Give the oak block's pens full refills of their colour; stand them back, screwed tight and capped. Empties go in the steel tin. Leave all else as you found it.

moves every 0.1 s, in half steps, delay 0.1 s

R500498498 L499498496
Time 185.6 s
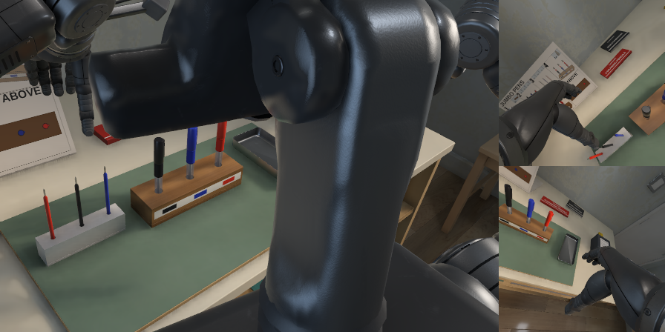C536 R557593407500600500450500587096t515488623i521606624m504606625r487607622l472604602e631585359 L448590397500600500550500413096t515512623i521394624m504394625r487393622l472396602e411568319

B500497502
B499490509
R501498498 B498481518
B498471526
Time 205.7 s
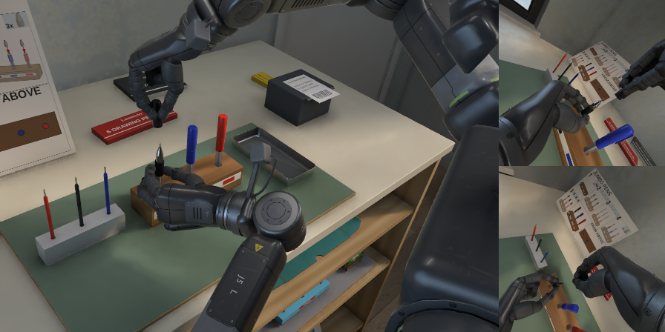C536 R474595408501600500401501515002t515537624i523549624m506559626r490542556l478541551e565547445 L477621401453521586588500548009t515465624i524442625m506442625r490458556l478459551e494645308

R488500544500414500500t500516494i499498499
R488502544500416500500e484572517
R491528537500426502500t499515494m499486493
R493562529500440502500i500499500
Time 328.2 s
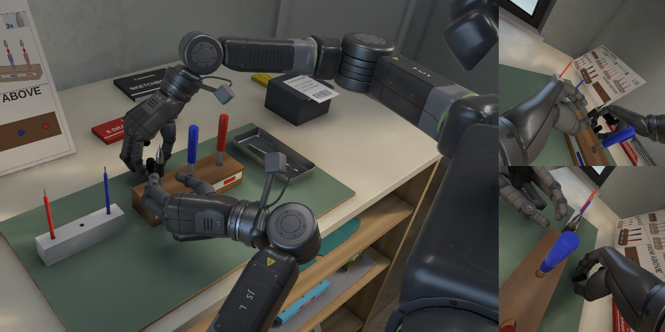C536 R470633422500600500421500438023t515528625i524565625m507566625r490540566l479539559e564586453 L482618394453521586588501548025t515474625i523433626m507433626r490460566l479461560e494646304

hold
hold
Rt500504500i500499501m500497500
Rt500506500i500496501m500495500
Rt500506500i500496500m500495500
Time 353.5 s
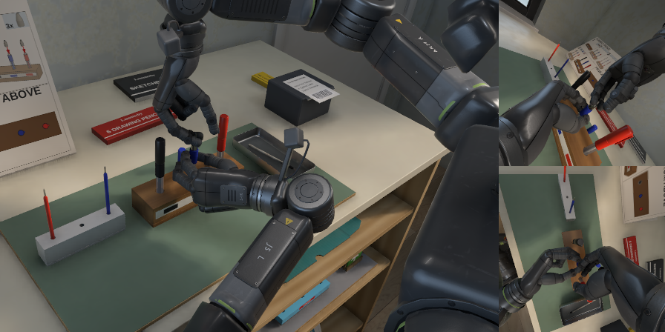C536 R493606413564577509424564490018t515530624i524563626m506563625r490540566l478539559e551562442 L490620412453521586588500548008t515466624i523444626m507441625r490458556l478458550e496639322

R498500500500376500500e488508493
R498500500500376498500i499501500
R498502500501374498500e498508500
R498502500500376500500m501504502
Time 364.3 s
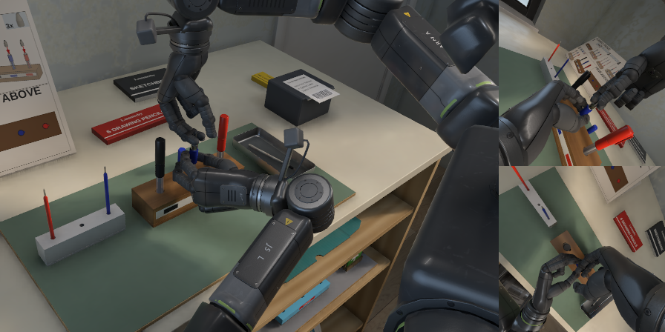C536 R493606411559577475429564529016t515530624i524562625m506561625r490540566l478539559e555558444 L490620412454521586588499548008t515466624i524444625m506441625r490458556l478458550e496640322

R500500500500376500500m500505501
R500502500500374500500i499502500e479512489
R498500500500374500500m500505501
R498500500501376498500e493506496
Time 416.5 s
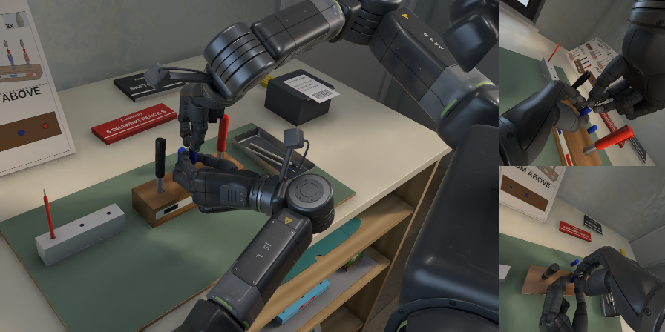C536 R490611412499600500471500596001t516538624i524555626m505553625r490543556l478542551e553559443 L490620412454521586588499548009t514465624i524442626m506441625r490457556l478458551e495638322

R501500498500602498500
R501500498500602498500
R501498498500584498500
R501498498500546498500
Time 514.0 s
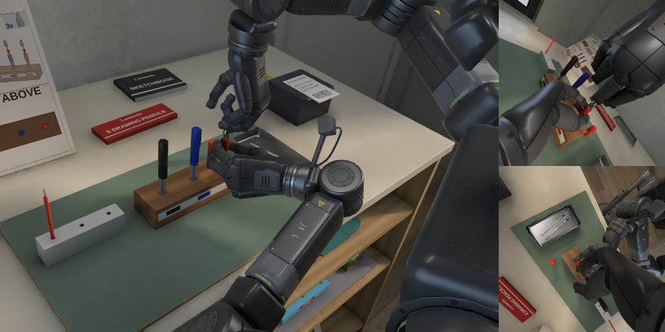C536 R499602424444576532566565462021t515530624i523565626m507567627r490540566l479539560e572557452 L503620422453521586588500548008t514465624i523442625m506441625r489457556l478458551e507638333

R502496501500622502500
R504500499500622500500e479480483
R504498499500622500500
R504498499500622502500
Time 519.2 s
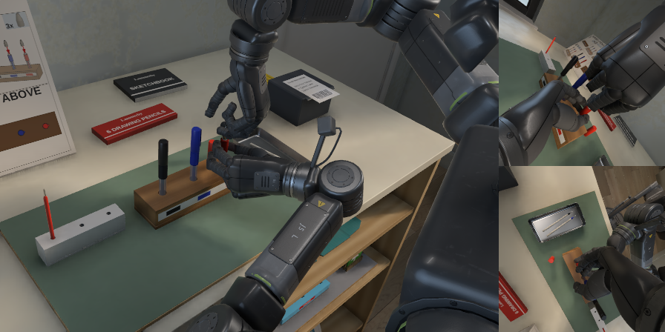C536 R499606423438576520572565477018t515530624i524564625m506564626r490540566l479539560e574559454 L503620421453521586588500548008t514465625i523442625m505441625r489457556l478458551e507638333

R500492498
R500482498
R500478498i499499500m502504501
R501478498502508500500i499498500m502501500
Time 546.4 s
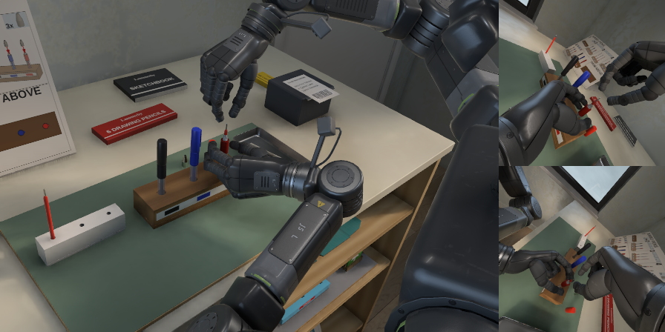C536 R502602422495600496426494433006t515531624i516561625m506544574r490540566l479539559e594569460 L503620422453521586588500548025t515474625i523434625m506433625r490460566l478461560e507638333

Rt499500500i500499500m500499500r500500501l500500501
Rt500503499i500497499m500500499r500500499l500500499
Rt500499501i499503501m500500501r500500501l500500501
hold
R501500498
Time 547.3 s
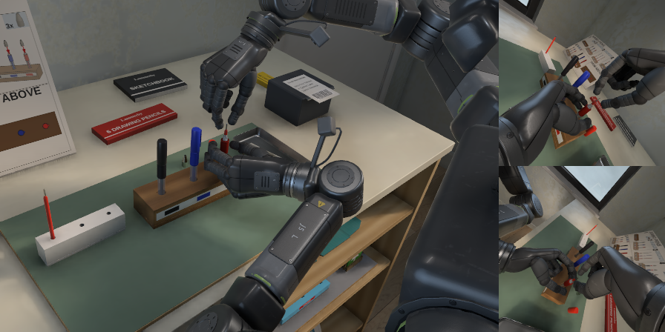C536 R502607422496600496426494433005t515532625i516561625m506544574r490540566l479539560e594571460 L503620422453521586588500548025t515474625i523434625m506433625r490460566l478461560e507638333

R501516498
R501506498
hold
hold
Rt500506500i500495500
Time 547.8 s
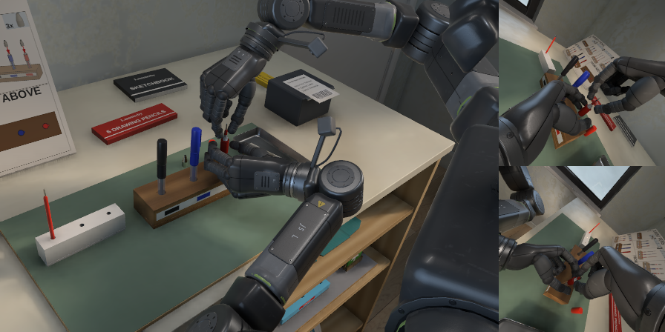C536 R502610422496600496426494433005t515532625i516561625m506544574r490540566l479539560e594572460 L503620422453521586588500548025t515474625i523434625m506433625r490460566l478461560e507638333

hold
Ri501495500
Rt500505500i501495500
Rt500505500i501495500
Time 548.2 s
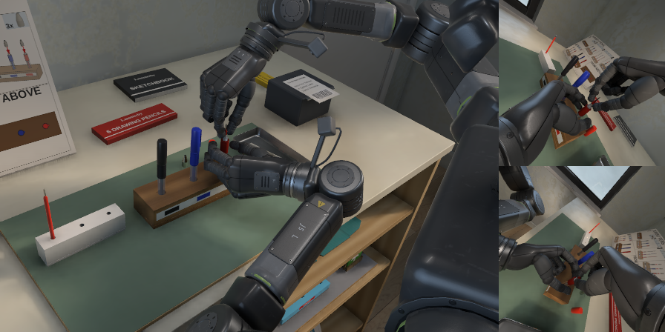C536 R502610422496600496426494433000t515538625i516557626m506543574r490540566l479539560e594572460 L503620422453521586588500548025t515474625i523434625m506433625r490460566l478461560e507638333

Rt500503499i500497499
Rt501506497i501494497m500500497r500500498l500500498
Rr500500497l501500497
Rt501509498i501492498m500500497
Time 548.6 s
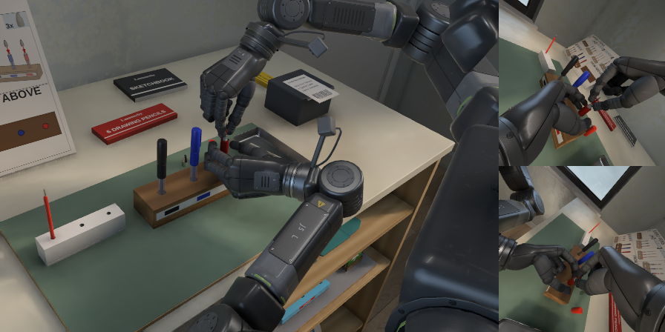C536 R502610422496600496426494433000t515539624i516555625m506544572r490540565l478539559e594572460 L503620422453521586588500548025t515474625i523434625m506433625r490460566l478461560e507638333

Rm500500497r500500497l501501497
Rm500500497r500500497
hold
Rm500500497r500501498l500501498
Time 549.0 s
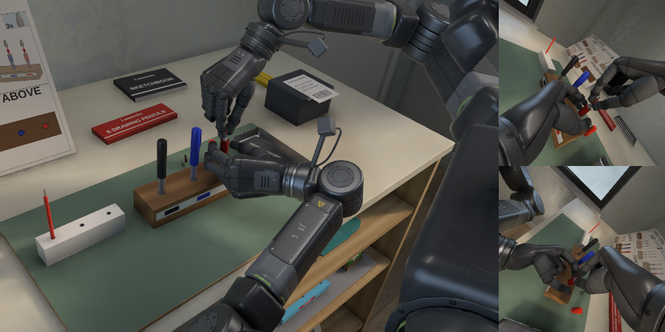C536 R502610422496600496426494433000t515539625i516555626m506544569r491540561l479540555e594572460 L503620422453521586588500548025t515474625i523434625m506433625r490460566l478461560e507638333

R500496498
R500482498
R501464496e500486498
R501442496e497478497
R501428496e495472495
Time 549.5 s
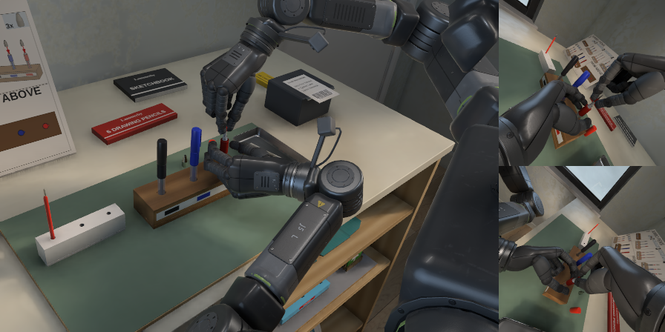C536 R502607422496600496426494433000t515539625i516555626m506544566r491541560l479541554e594571460 L503620422453521586588500548025t515474625i523434625m506433625r490460566l478461560e507638333

R500410498e492464494
R500396500
R504392499500498502500
R511400503503498505500
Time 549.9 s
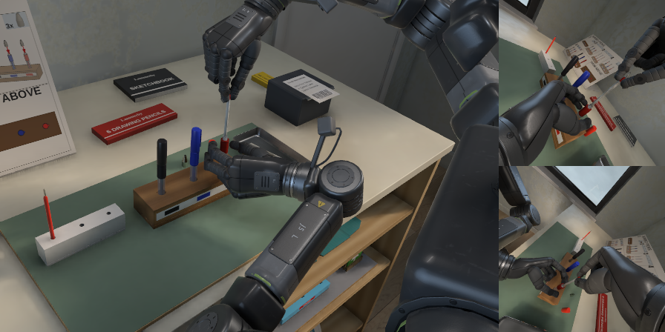C536 R502590422495600496426494433000t515539625i516555626m506544566r491541560l479541554e592564459 L503620422453521586588500548025t515474625i523434625m506433625r490460566l478461560e507638333

R537440524516492515500
R565488546529488526500e584514506
R581524560535484532500
R585536561537484534500
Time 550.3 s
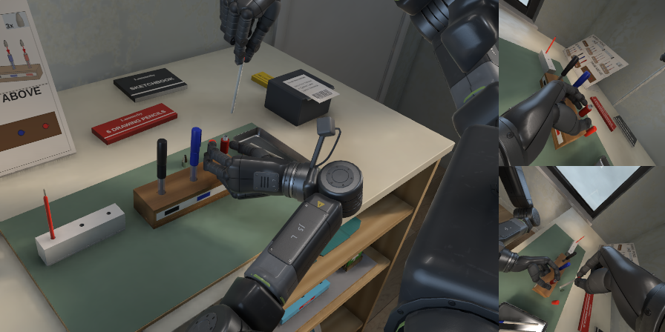C536 R508577427485599505430494428000t515539625i516555626m506544566r491541560l479541554e599561459 L503620421453521586588500548025t515474625i523434625m506433625r490460566l478461560e507638333

R583544558537484534500
R577550551538484536500
R568566534536488538500
R562582515536492538500
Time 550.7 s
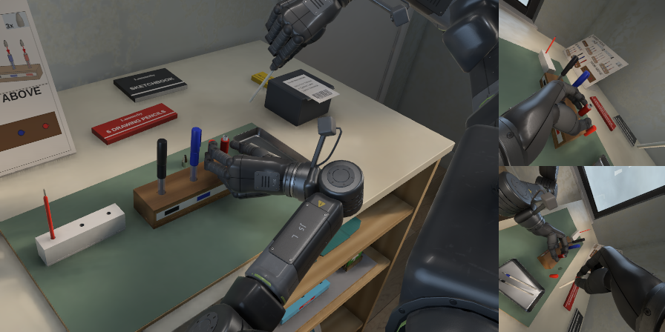C536 R524586441459587527440497420000t515539625i516555626m506544566r491541560l479541554e625574457 L503620422453521586588500548025t515474625i523434625m506433625r490460566l478461560e507638333

R547588497532496535500
R533582485525498533500
R520564483517498527500e573528445
R513544486513500517500e546522462
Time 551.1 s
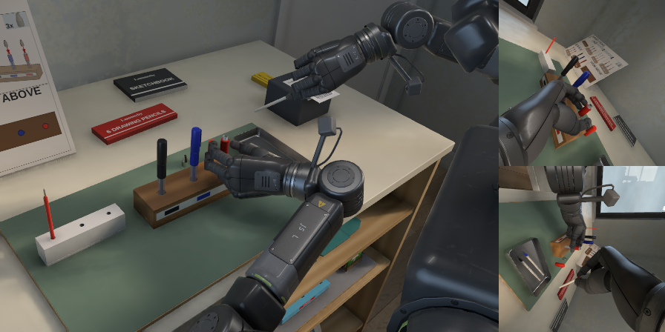C536 R534603443438566543443500418000t515539625i516555626m506544566r491541560l479541554e650584444 L503620421453521586588500548025t515474625i523434625m506433625r490460566l478461560e507638333

R506522492507500511500
R501508498
hold
hold
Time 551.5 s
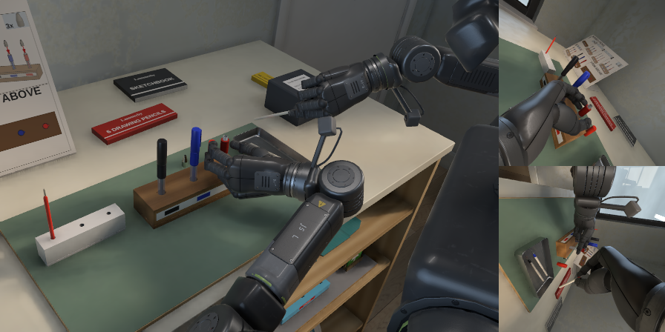C536 R535608441432557546443500418000t515539625i516555626m506544566r491541560l479541554e656587438 L503620421453521586588500548025t515474625i523434625m506433625r490460566l478461560e507638333

hold
hold
R501510496502500501500
R502526493503500505500
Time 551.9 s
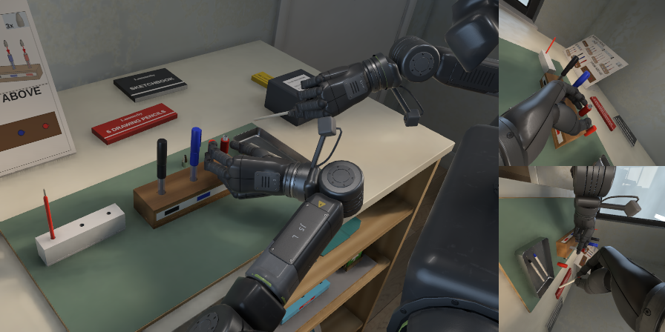C536 R535609441432557546444500417000t515539625i516555626m506544566r491541560l479541554e656587438 L503620421453521586588500548025t515474625i523434625m506433625r490460566l478461560e507638333

R504542493506500509500
R507550494507500511500
R507552494509500510500
R506548492506500509500
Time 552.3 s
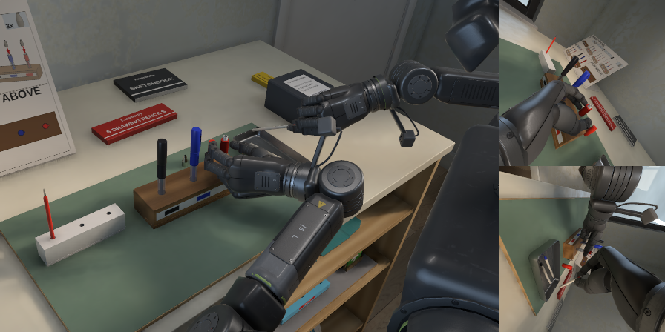C536 R536618441429551548444500417000t515539625i516555626m506544566r491541560l479541554e659587435 L503620421453521586588500548025t515474625i523434625m506433625r490460566l478461560e507638333

R502538493503500505500
R499528496
R498514499
hold
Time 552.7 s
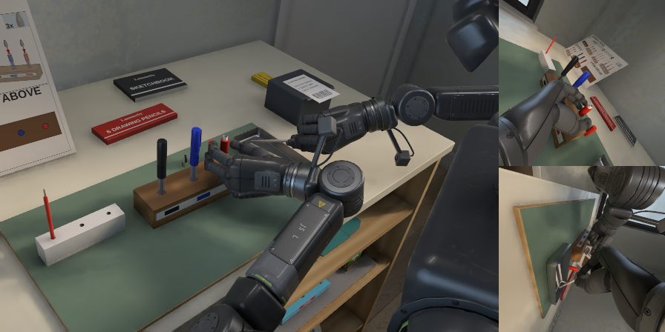C536 R537625440427547550443500418000t515539625i516555626m506544566r491541560l479541554e660587434 L503620421453521586588500548025t515474625i523434625m506433625r490460566l478461560e507638333

R499498496
hold
hold
hold
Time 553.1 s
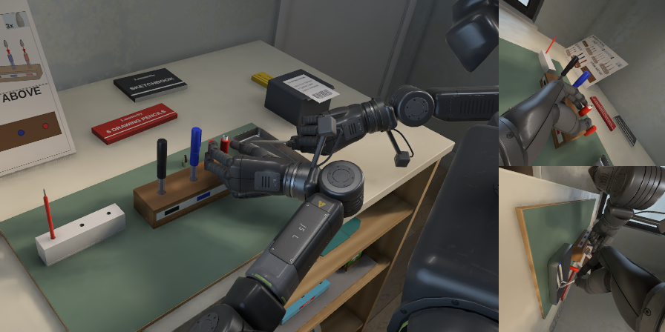C536 R537625440427548550443500418000t515539625i516555626m506544566r491541560l479541554e660587434 L503620421453521586588500548025t515474625i523434625m506433625r490460566l478461560e507638333

hold
R495498497
hold
hold
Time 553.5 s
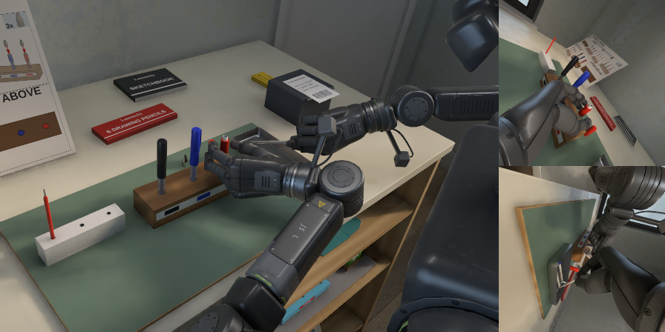C536 R537625440427548550444500417000t515539625i516555626m506544566r491541560l479541554e660587434 L503620421453521586588500548025t515474625i523434625m506433625r490460566l478461560e507638333

hold
Rt502506498i501494498
Rt500502499i500498499
Rt500499500i500501500
R500496498t500499500
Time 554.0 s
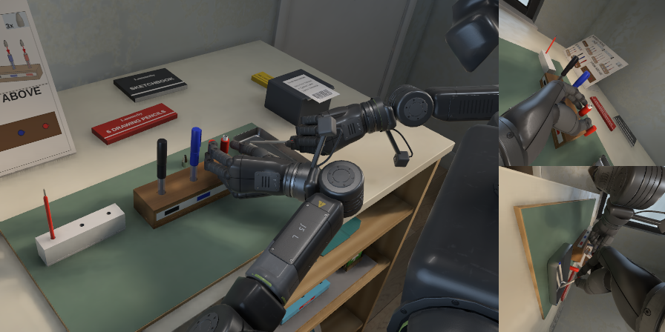C536 R537625440427548550444500417000t515539625i516556626m506544566r491541560l479541554e660587435 L503620421453521586588500548025t515474625i523434625m506433625r490460566l478461560e507638333

R498480499t500498500i500502500
R495460497497502497500t500498500i500503500e500504500
R483440496481506480500t500495500i499506500m500500501r500500501l500500501e476500527
R469428500462512464500t500495500i499505500m500499503r500500502l500499502
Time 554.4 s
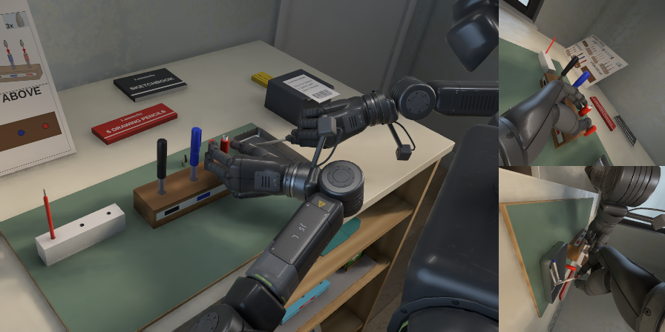C536 R536620440429550549443499418000t515536625i516558626m506544566r491541560l479541554e660587434 L503620421453521586588500548025t515474625i523434625m506433625r490460566l478461560e507638333

R454418505446518448500m500498504r499500503l500500503
R446412505433522438500t500498499i500501499m500499504r499500503
R435408498428524434500t500500499r499500503l500500502
R429412489430526433500m500500502r500500502l500500502
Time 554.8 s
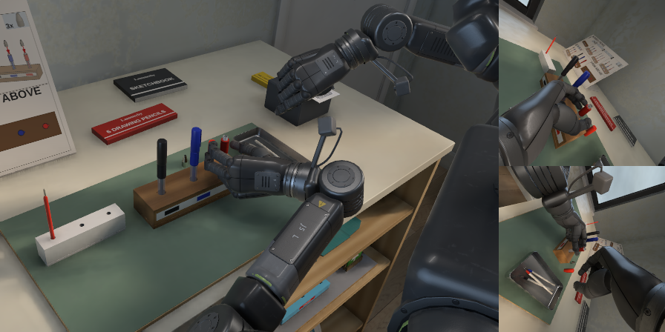C536 R528605440460588527431491428005t515532625i516561625m506542571r490541563l478541557e640581450 L503620422453521586588500548025t515474625i523434625m506433625r490460566l478461560e507638333

R418432467443524446500m500500502r500500502e343438541
R406458445465522466500m500501502l500499501e367448521
R401480428483520484500e388458507
R401494420495518495500m500501501r500499501e401466498
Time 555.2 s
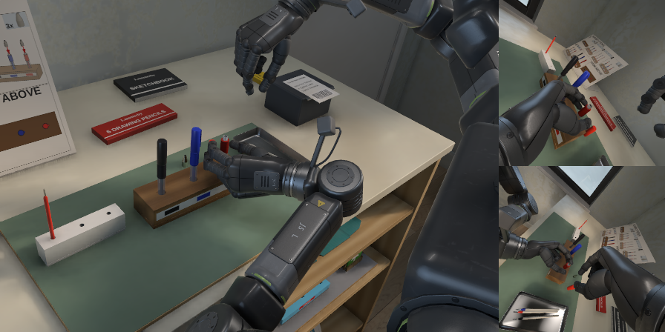C536 R512594432494600497418493443005t515532624i516562625m506543573r490541565l478540558e609569460 L503620422453521586588500548025t515474625i523434625m506433625r490460566l478461560e507638333

R403498417500516500500l501499501e405466491
R403502417500516502500e403466483
R403502417500516502500
R401500418501516504500
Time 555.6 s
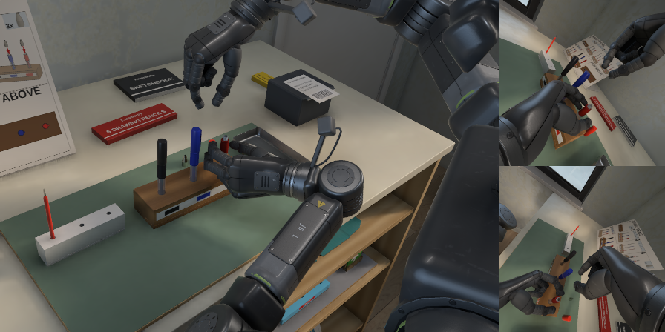C536 R492594415496600496412494453005t515532624i516562625m506543574r490540566l479539559e587562458 L503620421453521586588500548025t515474625i523434625m506433625r490460566l478461560e507638333

R401500418503516503500
R403502417503516503500e399470449
R403502417501516504500e402468440
R401500418501516504500e404472431
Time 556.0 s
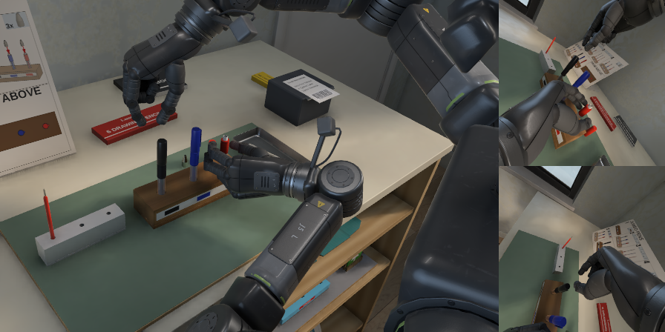C536 R472594399495600497407495463005t515532624i516562625m506543574r490540566l479539559e566556449 L503620422453521586588500548025t515474625i523434625m506433625r490460566l478461560e507638333

R401500420500516502500
R403504419500516502500
R411514423501514504500
R423524433503510503500e430508425
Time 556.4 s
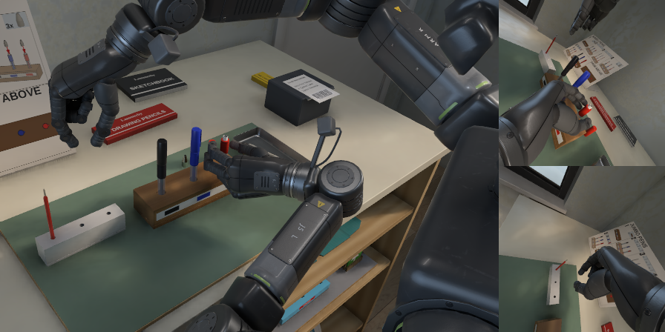C536 R452595382495600497404495474005t515532624i516562625m506543574r490540566l479539559e546552434 L503620421453521586588500548025t515474625i523434625m506433625r490460566l478461560e507639334

R442528451503506503500e448510439
R460522465500504502500
R481514482
R494504493500502502500
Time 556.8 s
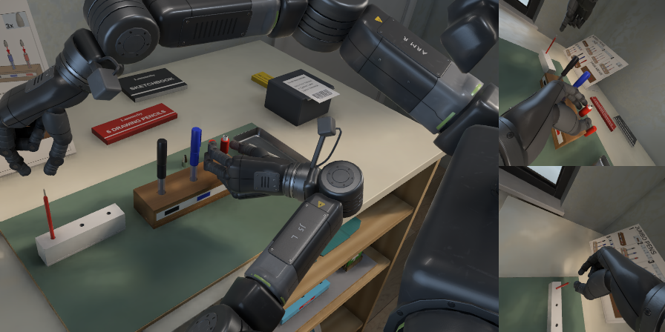C536 R441600372495600498403495478005t515532624i516562625m506543574r490540566l479539559e535554421 L503620421453521586588500548025t515474625i523434625m506433625r490460566l478461560e507638333

R500500500
hold
hold
hold
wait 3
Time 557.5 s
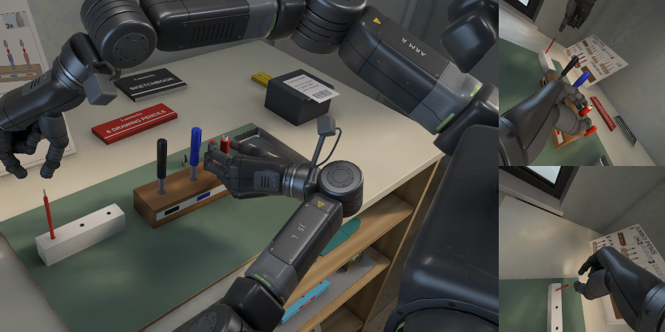C536 R440601372494600498403494479005t515532624i516562625m506543574r490540566l479539559e534554420 L503620421453521586588500548025t515474625i523434625m506433625r490460566l478461560e507638333

R504498499
hold
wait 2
R506512499
R512530497
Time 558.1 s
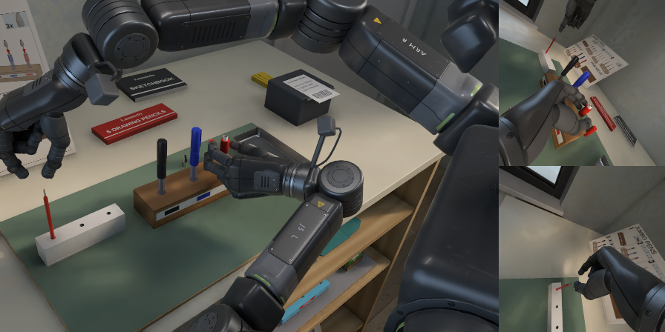C536 R441601372494600498403494479005t515532624i516562625m506543574r490540566l479539559e534554420 L503620421453521586588500548025t515474625i523434625m506433625r490460566l478461560e507638333

R512542499500500502500
R510542498
R508538498
R503530497e496510501
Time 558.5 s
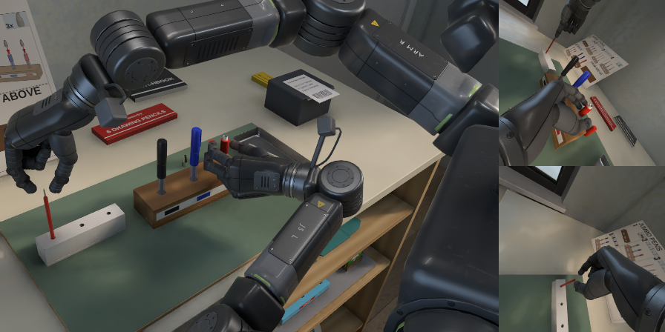C536 R442608373493600499403493479005t515532624i516562625m506543574r490540566l479539559e535556422 L503620421453521586588500548025t515474625i523434625m506433625r490460566l478461560e507638333

R501516498
hold
hold
hold
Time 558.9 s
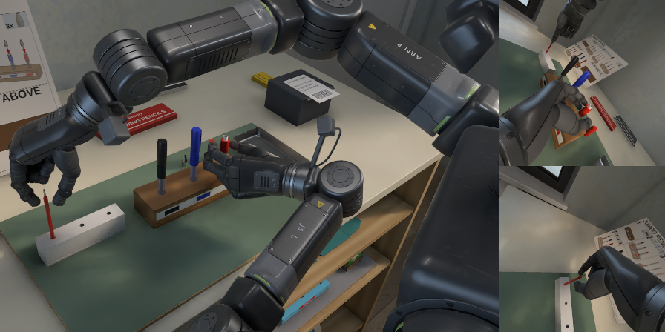C536 R443613372493600499403493478005t515532624i516562625m506543574r490540566l479539559e534558423 L503620421453521586588500548025t515474625i523434625m506433625r490460566l478461560e507638333

hold
Rt500504500i500496500
hold
Rt500504500i500496500
Rt500504500i500496500
Rt500504500i500496500
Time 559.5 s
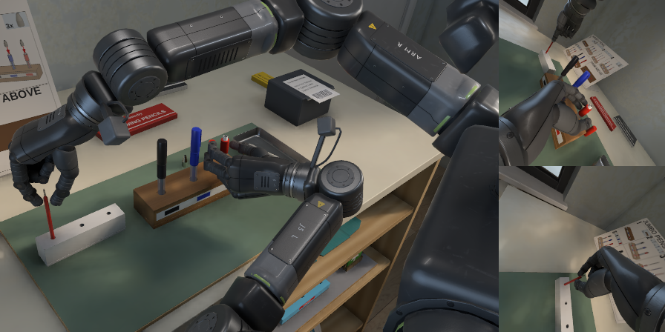C536 R443613372493600499403493479000t515536624i516558625m506543574r490540566l479539559e534558423 L503620421453521586588500548025t515474625i523434625m506433625r490460566l478461560e507638333

Rt500504500i500496500
Rt500501500i500499500
Rt501504498i501495498m500500499r500501498l500500499
Rt501505498i501494498m500500497r500500497l500500497
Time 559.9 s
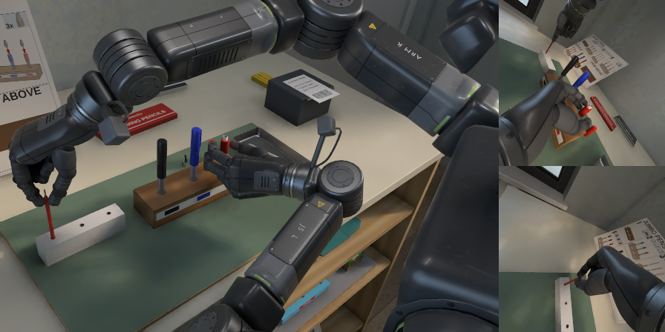C536 R443613372493600499403493478000t515538625i516556626m506543574r490540566l479539559e534558423 L503620421453521586588500548025t515474625i523434625m506433625r490460566l478461560e507638333

Rt501506498i501493498
Rm500500497r500500497l501501497
Rm500500497r500500497l501501498
Ri501495498m500500497l501501498
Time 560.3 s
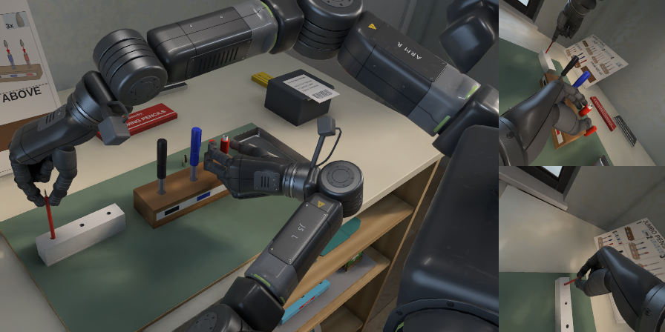C536 R443613372493600499403493478000t515538624i516555625m506544570r490540562l479539556e534558423 L503620421453521586588500548025t515474625i523434625m506433625r490460566l478461560e507638333

R502496500m500500497r500501498l500501498
R502480500
R500460498
R500436498
